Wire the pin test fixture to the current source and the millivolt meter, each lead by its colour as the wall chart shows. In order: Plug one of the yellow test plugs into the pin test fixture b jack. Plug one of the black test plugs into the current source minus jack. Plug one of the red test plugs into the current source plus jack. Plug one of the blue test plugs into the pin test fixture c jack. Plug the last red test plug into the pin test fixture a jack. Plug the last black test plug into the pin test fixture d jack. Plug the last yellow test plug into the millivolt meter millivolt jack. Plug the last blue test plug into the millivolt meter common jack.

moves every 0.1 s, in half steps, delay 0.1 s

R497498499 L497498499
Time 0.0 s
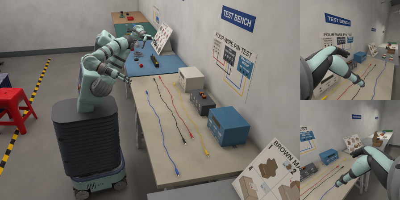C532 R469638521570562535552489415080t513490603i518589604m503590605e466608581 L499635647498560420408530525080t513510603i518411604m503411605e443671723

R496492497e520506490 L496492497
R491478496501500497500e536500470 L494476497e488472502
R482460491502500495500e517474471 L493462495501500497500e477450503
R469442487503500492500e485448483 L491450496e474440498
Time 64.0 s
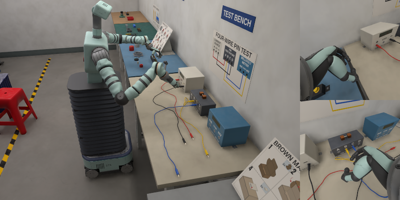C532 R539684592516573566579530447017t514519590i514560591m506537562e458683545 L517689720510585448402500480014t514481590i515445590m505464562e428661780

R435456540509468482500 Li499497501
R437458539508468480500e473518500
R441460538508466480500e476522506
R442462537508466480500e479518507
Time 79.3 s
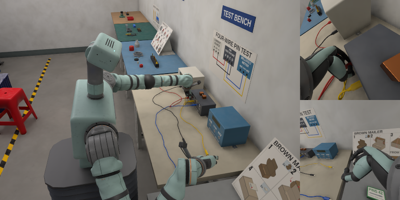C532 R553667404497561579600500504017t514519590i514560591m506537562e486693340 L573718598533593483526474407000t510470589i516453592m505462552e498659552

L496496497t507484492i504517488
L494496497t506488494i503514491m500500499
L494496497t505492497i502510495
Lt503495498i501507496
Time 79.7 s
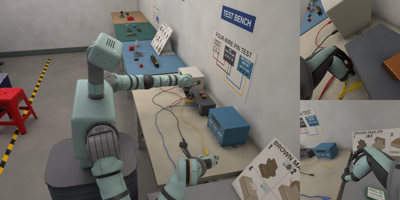C532 R553667404496561579600500504017t514519590i514560591m506537562e486692340 L573718598533593483525474407000t511470589i515453592m505462552e495660554

L495496496t503496499i501506497
Lt502497499i501505497m500500501
Li501505497
Lt501498499i501503498
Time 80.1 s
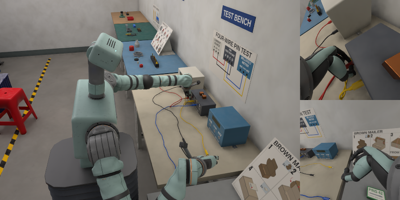C532 R553667404496561579600500504017t514519590i514560591m506537562e486692340 L572718598533593483525474407001t513472590i515453592m505462552e494661555

Lt500499500i500501500
L494494497t500501500i500499500m500500499
L489484492500504500500
L486472487502510499500t500502500i500499500
L481466472504522498500t500503500i500500499
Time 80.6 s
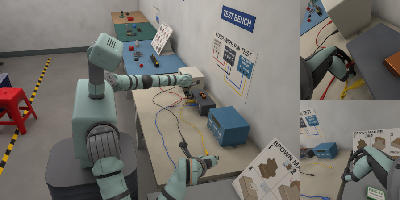C532 R553667404496561579600500504017t514519590i514560591m506537562e486693340 L572717597533593483524474406004t513473590i515450593m505462552e492662557

L477468451503532496500t500506500i500497498m500501502e441508542
L478472435503536496500t500509501i499496495m500501505e442506537
L477478422503536496500t501506501i500500494m500502506e449508528
L478486419504536495500i499497498m500501506e455508521
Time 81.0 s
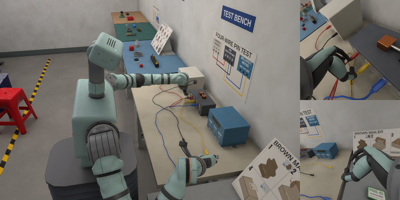C532 R553667405497561579600500505017t514519590i514560591m506537562e486692340 L567711589531593478503476403012t512478590i514443593m505463553e479663566

L478490419503536496500i500499500m500500505
L477494417503536496500i500500501m500499505
L478496414503536496500
L479496412504536498500
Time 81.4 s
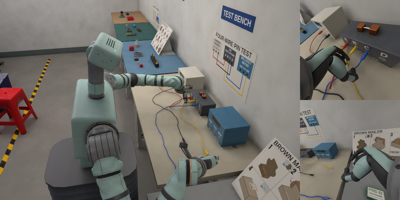C532 R553667404496561579600500504017t514519590i514560591m506537562e486692340 L562709570527593474476480405016t513481591i514440591m505464560e470665570

L480498409504538498500
L481500406503538496500
L481502406503536496500
L480504409503536496500
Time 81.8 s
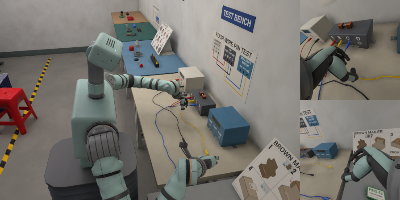C532 R553667404496561579600500504017t514519590i514560591m506537562e486692340 L558709550522593470450484415017t513481591i514440591m505463562e466667571

L480506409503536496500
L483506410503536496500
L484508412503536496500
L484510416503536496500
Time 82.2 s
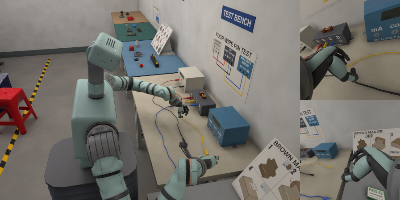C532 R553667404496561579600500504017t514519590i514560591m506537562e486692340 L553711530516593468429489431017t513481591i514440591m505463562e467671569

L483512419503536496500
L485512422503536496500
L486514429504536495500e517512485
L488516438504536495500
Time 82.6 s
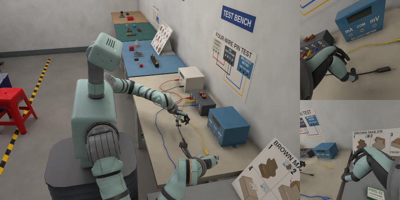C532 R553667404496561579600500504017t514519590i514560591m506537562e486692340 L550714512509594467412492453017t513481591i514440591m505463562e469676565

L491518448503534496500
L493518465504528498500
L494514480502520499500
L495508491499510498500
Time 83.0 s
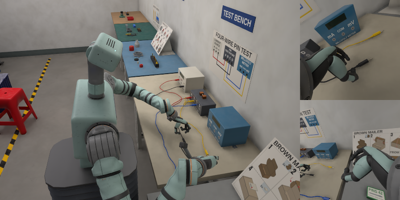C532 R553667404496561579600500504017t514519590i514560591m506537562e486692340 L548719500504595469403496476017t513481591i514440591m505463562e471678563

L496502497499504498500
L497498499500502500500
L498498501
hold
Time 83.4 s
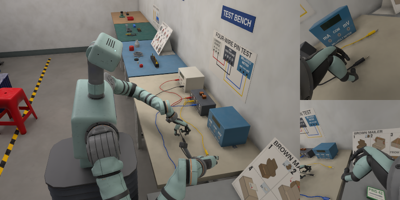C532 R553667404496561579600500504017t514519590i514560591m506537562e486692340 L547720499503595469402497481017t513481591i514440591m505463562e471678562

hold
L505504488t501497499i500502500
L510514477t501495499i500505500
L510520477500498500500t501495500
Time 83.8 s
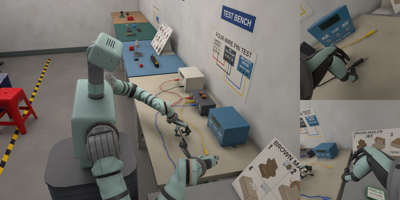C532 R553667404496561579600500504017t514519590i514560591m506537562e486692340 L548722497503595469402497482015t514480590i514441591m505463562e472679562

L508520480i501505500
L503516487i500505500
L500510496499498498500t500499500i500505500
Lt500498500i500505500
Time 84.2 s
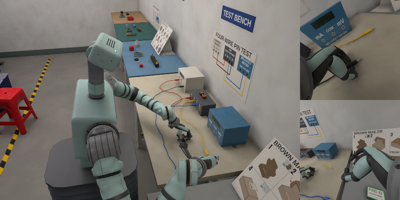C532 R553667404496561579600500504017t514519590i514560591m506537562e486692340 L550726493503595469402496481008t514476591i515447591m505463562e474683557

Lt500497500i500505501
Lt500497500
Lt500497500i501505500
Lt500499499i500502499
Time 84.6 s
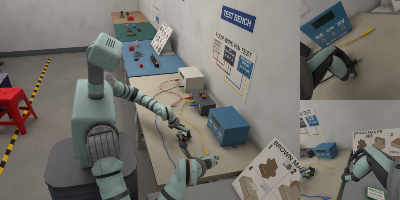C532 R553667404496561579600500504017t514519590i514560591m506537562e486692340 L550726494504595469402497480004t515474591i515451592m505463562e474683557

Lt501494497i502507496m500500498
L497498499t501489494i502511493m500500497
L497480504t501488494i502512493
L497460508502498499500t501490496i500509496m500500497
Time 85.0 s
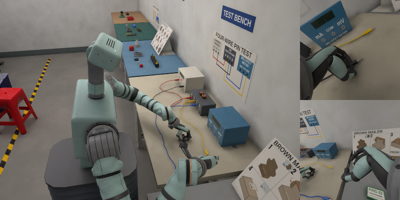C532 R553667404496561579600500504017t514519590i514560591m506537562e486692340 L550726493503595469402497480001t514473590i518454590m505463560e474684557

L495454516502486499500t501494498i498504499
L494458523504474498500t502494498m500500497
L494464532504468498500
L493468539504466498500t502492496i501506497m500500497
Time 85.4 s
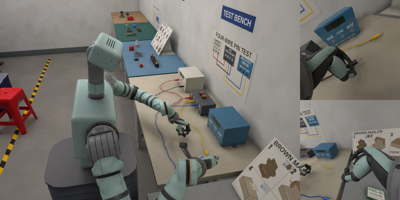C532 R553667404496561579600500504017t514519590i514560591m506537562e486692340 L550717498509595471406498467002t514473591i516453591m505463557e474681559

L494474541504464498500t502491495i502507496
L496480545505464497500t502489494i502509495m500500498e499500503
L495486547505464497500t502488494i502510494m500500498e497500504
L496488549504464498500t502487493i501511493
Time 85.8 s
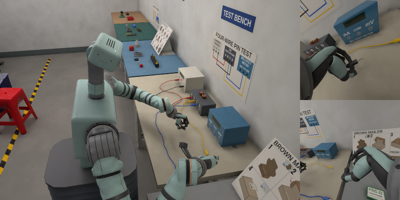C532 R553667404496561579600500504017t514519590i514560591m506537562e486692340 L549712508517596477418501442001t515472590i518454591m505463555e473681559

L496490549504464498500i500511493m500499498
L496494549505464497500
L497496551505464497500
L498498553505464497500
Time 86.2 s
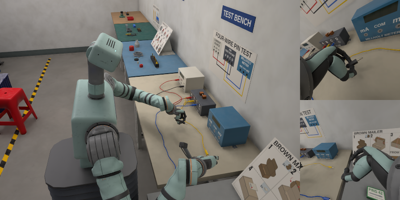C532 R553667404496561579600500504017t514519590i514560591m506537562e486692340 L549711519524596486437504422001t515472590i517454591m505462552e471683559

L501500554504464500500e501506493
L503502553504464500500
L503502553505464497500t502488494i501510494
L505502554505464497500t502487493i501511493e502524478
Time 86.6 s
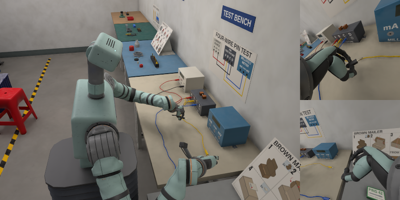C532 R553667404496561579600500504017t514519590i514560591m506537562e486692340 L550711531528596496461507408001t515472590i517454591m505462552e471685557

L507504553505466497500t502488494i501510494e503536462
L509506552505466497500t502487493i502511493e505542453
L511508551505464497500e511536447
L515508551505464497500e518528448
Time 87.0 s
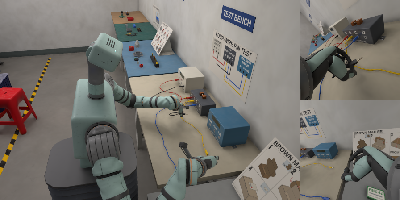C532 R553667404496561579600500504017t514519590i514560591m506537562e486692340 L552713544529595506487510401001t515472590i517454591m505462552e471692550

L519508549505464497500e528518450
L524510546505466497500e535508455
L530510541505472497500e541496465
L532508535504480498500e538486478
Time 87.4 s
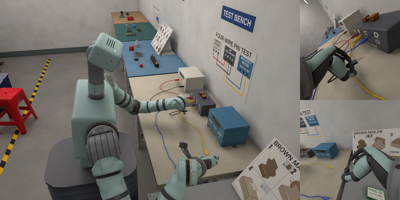C532 R553667404496561579600500504017t514519590i514560591m506537562e486692340 L557716555527595517514513402001t515472590i517454591m505462552e476696539

L531506525
L527502513501498497500
L517498507
L506498503
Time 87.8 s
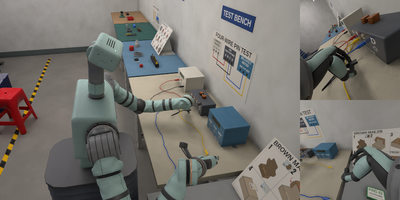C532 R553667404496561579600500504017t514519590i514560591m506537562e486692340 L564718559526594520521514403001t515472590i517454591m505462552e483693537

Lt502491496i500508496
Lt502495498i500504498
hold
hold
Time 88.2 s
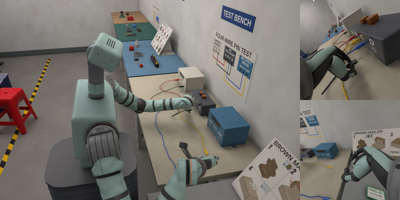C532 R553667404496561579600500504017t514519590i514560591m506537562e486692340 L565718560527594520521514403002t516473590i516453591m505462552e484692537

hold
L517496502501496497500
L535496507501494497500
L538498508501494497500t501493497i501505498
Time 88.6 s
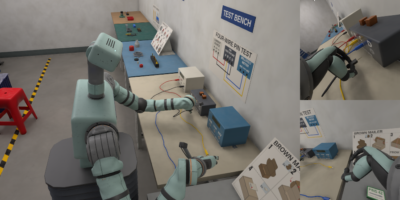C532 R553667404497561579600500504017t514519590i514560591m506537562e486692340 L568718560527594520523514404002t516473590i516453591m505462552e486691536

L533496508t500491496i501507497
L523494506t500490495i501508496
L513496504t501489495i502509495
L506496503t501488494i502511494
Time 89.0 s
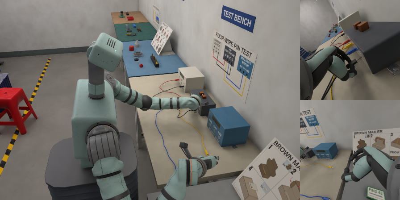C532 R553667404496561579600500504017t514519590i514560591m506537562e486692340 L574718561527594521525515404001t515472590i516453591m505462552e493685534

Lt503487493i502512492
Lt503488494i498513491
Lt503492497i499509494
Lt503496499i500505497
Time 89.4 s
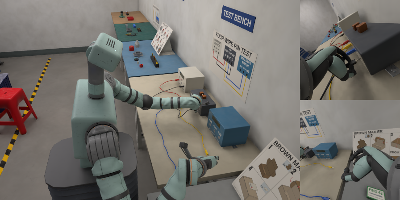C532 R553667404496561579600500504017t514519590i514560591m506537562e486692340 L575718561528594521525515404001t514471589i516453591m505462552e494684534

hold
L501498502t503492497i501507496m500500501
L513498503t503489495i502509494
L520498503
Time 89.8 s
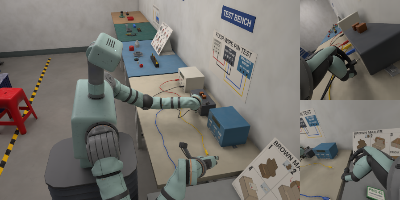C532 R553667404497561579600500504017t514519590i514560591m506537562e486692340 L576718561528594521525515404001t515472590i515453591m505462553e494684534

L522496502t503486493i503513492
L519496502t503484492i503515491
L517496502t504482491i504517489
L516498501t506481489i505519487
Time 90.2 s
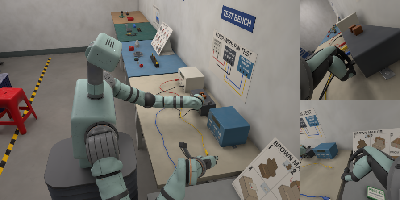C532 R552667404497561579600500505017t514519590i514560591m506537562e486692340 L579718562528594521525515404000t513470589i516453592m505462553e499679532

L515498499t506479487i505521484
Lt507478486i506521483
L511496499t505479487i505522483m500500499
hold
